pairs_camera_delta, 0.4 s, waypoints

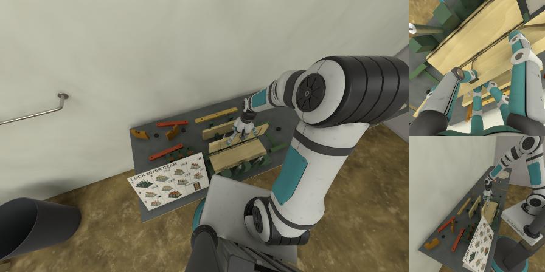R 212 -7 829, 0 52 85, -36 -80 49, 9, tips 0 -11 146, 89 -29 145, 7 11 146, -7 11 146, -89 -29 145. Base. Camera 949, 0 -50 -86

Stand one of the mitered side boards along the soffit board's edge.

position x=+0 y=+31 z=+49 rotation rx=+0.0 ry=+0.4 rz=-0.3 grip=+4 thumb thumb_x=+0 thumb_y=+27 thumb_z=-21 index index_x=+1 index_y=-1 index_z=+0 middle middle_x=-12 middle_y=-25 middle_z=-19 ring ring_x=+11 ring_y=-24 ring_z=-17 little little_x=+0 little_y=+0 little_z=+0 | base forward=+0 left=+0 turn_left=-0.1
